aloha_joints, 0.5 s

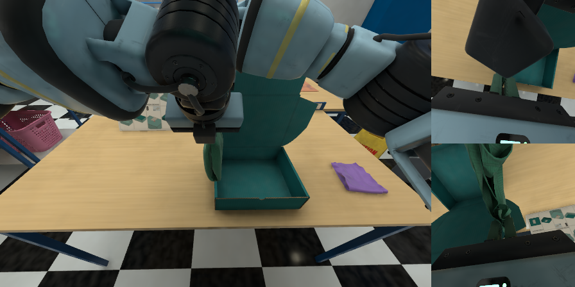R joints 133 5 -84 69 -88 97 -115, 568 12 312, 23 1 -97, 0 100 1, 7. L joints 137 17 -82 114 -94 98 -84, 440 15 311, 49 0 -87, 0 -100 0, 7. Torso joints 419. Base. Head 0 42. Camera 191 -1 513, 74 0 -67, 0 -100 0
[2.396, 0.298, -1.430, 1.992, -1.643, 1.715, -1.463, 0.06, 2.323, 0.089, -1.461, 1.212, -1.537, 1.699, -2.010, 0.07, 0.419, 0.000, 0.000, 0.000, -0.002, 0.734]

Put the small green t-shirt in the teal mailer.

[2.396, 0.302, -1.430, 1.994, -1.642, 1.715, -1.463, 0.05, 2.323, 0.085, -1.461, 1.209, -1.537, 1.699, -2.010, 0.05, 0.419, 0.000, -0.065, 0.002, -0.002, 0.733]
